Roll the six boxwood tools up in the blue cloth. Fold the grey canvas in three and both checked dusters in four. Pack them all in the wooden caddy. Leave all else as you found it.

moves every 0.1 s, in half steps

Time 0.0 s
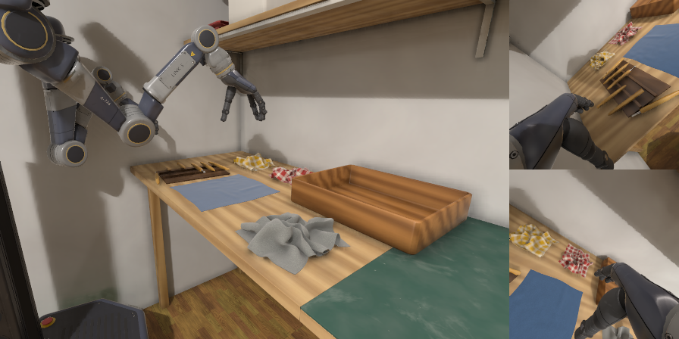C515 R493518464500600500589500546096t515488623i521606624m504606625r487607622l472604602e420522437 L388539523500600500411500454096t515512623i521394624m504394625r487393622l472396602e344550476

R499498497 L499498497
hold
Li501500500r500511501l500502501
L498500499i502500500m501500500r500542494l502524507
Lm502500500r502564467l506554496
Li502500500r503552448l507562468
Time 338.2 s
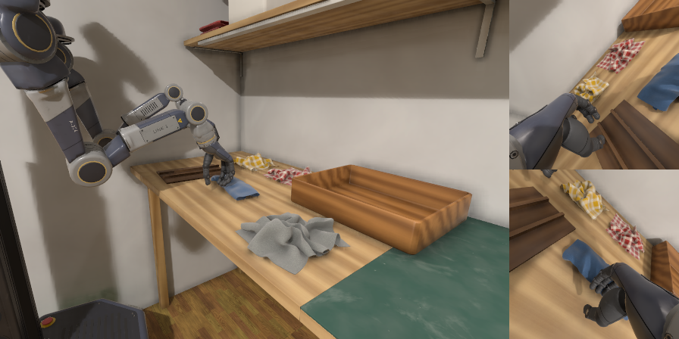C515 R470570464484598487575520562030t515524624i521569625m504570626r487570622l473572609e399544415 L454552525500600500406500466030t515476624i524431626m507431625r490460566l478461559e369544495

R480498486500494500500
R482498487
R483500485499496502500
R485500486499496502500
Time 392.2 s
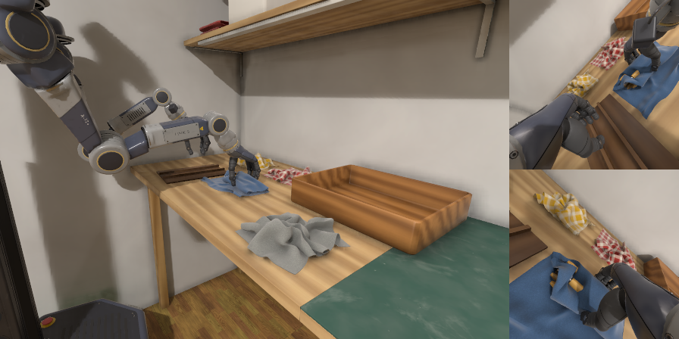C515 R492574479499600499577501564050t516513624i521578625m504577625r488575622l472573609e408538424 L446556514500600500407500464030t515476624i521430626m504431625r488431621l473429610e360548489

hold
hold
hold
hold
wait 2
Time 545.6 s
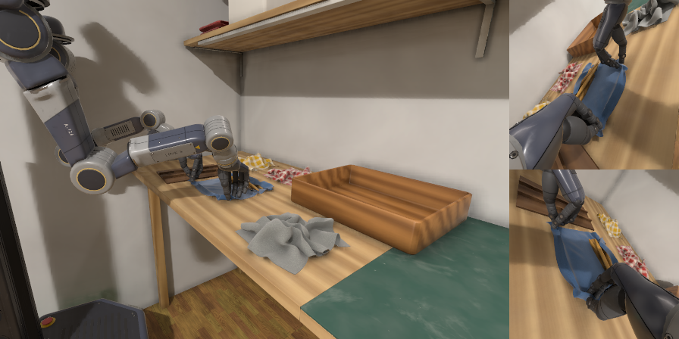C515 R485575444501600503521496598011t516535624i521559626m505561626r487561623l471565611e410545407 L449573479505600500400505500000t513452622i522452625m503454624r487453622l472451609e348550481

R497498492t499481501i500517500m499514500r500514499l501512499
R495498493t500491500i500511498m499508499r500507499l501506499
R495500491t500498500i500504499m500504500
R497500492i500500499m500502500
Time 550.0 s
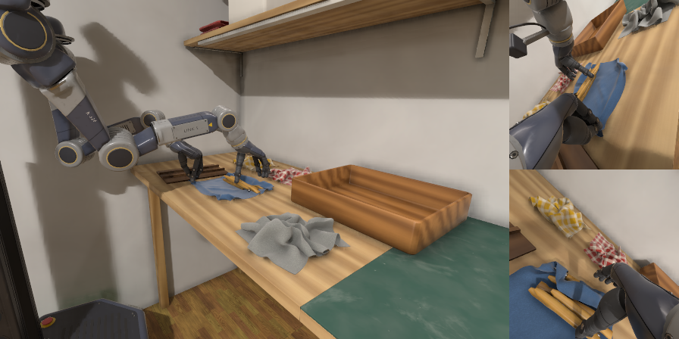C515 R499571478500600500573500568096t515491624i521602625m504603625r487603622l473599605e414536424 L449573479505600500400505500000t513452622i522452625m503454624r487453622l472451609e348550481

R498518499501500498500
R498516499
R498512499
R498508499
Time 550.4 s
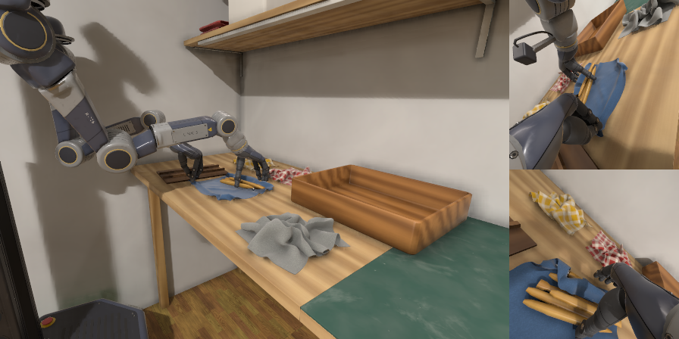C515 R499574478501600500573500568096t515491624i521602625m504603625r487603622l473599605e414537423 L449573479505600500400505500000t513452622i522452625m503454624r487453622l472451609e348550481

R498504499
Rt501501500
hold
hold
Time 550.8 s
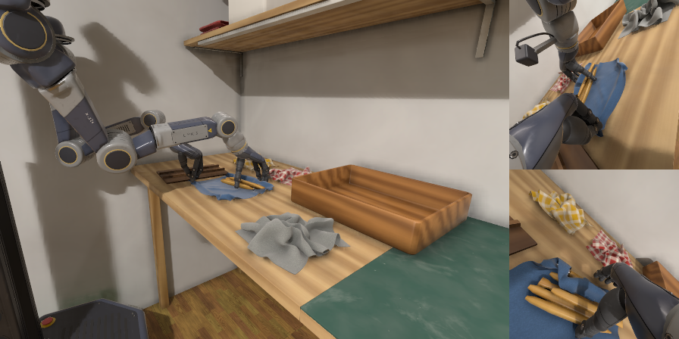C515 R499574478501600500573499568096t515491624i521602625m504603625r487603622l473599605e413537423 L449573479505600500400505500000t513452622i522452625m503454624r487453622l472451609e348550481

R497500496500502500500t500503501i500497500m500497500r500497500l500501500
R496500494499504502500t500506502i500497501m500499500r500494500l500498501
R495500493t500511502i500496501m500498500
R494498495i500497501r500496500
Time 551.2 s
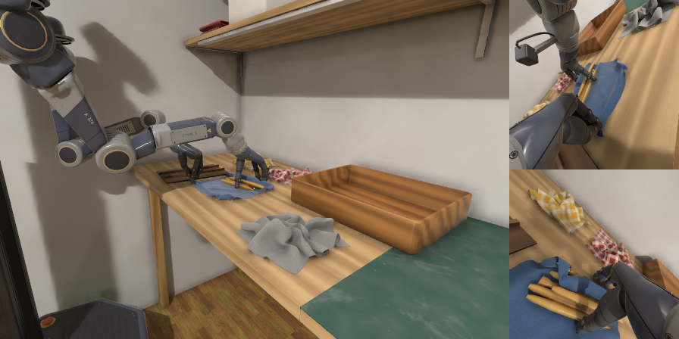C515 R498575477500600500574500567086t515499626i521598626m504601625r487597622l473598606e413537423 L449573479505600500400505500000t513452622i522452625m503454624r487453622l472451609e348550481

R494500495t500510501i500496501m500498500
R494498495t500503500i500499500m500499500
R494498495t500505500i500497500m500498500l500499500
R494498495t500505500m500498500r500499500
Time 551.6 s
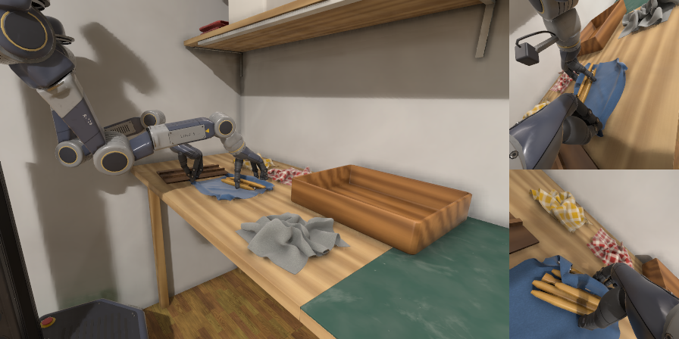C515 R497575476500600500574500567078t515505626i521596627m504599625r487596622l473597606e412538422 L449573479505600500400505500000t513452622i522452625m503454624r487453622l472451609e348550481

R494500495i500497500m500498500r500498500l500499501e496498505
R494498495t500500499i500500499r500498500l500499501
R494498495t500503500i500497500m500498500r500497500l500498501
R495498493501500498500t500504500i500497500m500497500
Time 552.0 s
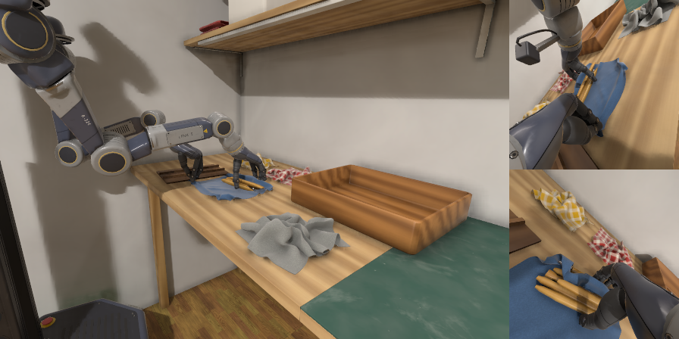C515 R496575475500600500574500567072t516508626i521593626m504597625r487594622l473595607e411539422 L449573479505600500400505500000t513452622i522452625m503454624r487453622l472451609e348550481

R494496495504500495500t500505500i500495500m500496500r500496500l500497501
R494496495506500492500i500496500r500497500
R495498496504500495500t500504499i500496500m500498500
Rt500505499i500496500m500497500r500497500l500497501
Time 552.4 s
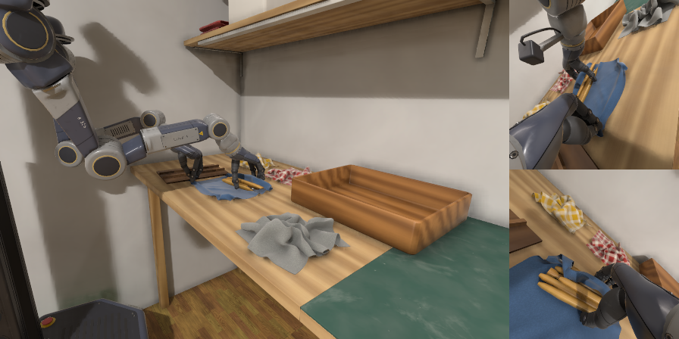C515 R495574474504600503574495567065t516512625i521590626m504593625r487591622l473592608e408541419 L449573479505600500400505500000t513452622i522452625m503454624r487453622l472451609e348550481

R500498500t500505499i500496500m500496500r500496500l500497501
Rt500506499i500494500m500494500r500494500l500495501
Rt500507499i500494499m500494500r500494500l500494501
Rt500507499i500493499m500494500r500494500l500494500
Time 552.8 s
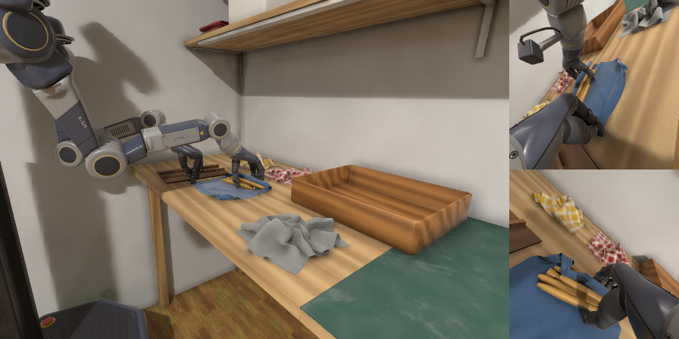C515 R496574474503600503574495567055t515516624i521584626m504587625r487585622l473586609e408540419 L449573479505600500400505500000t513452622i522452625m503454624r487453622l472451609e348550481

Rt500494500i500498499r500498500l500499500
Rt499492500m500497500
Rt499491500m500498500
Rt500496500m500498500
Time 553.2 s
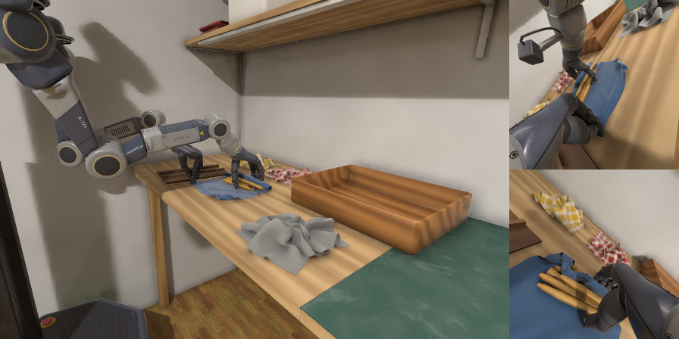C515 R496574474503600503574495567060t515509624i521583625m504584625r487584622l473586609e408540419 L449573479505600500400505500000t513452622i522452625m503454624r487453622l472451609e348550481

Rt501500500
Rt500502500
Rt500502500
hold
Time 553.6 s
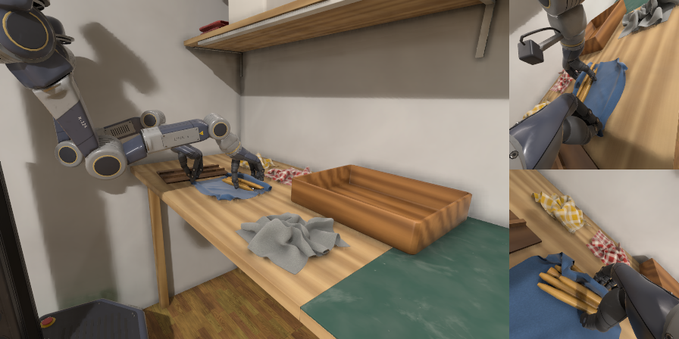C515 R495574474503600503574495567058t515510624i521583625m504583625r487584622l473586609e408540419 L449573479505600500400505500000t513452622i522452625m503454624r487453622l472451609e348550481

hold
hold
hold
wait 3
Rm500500499
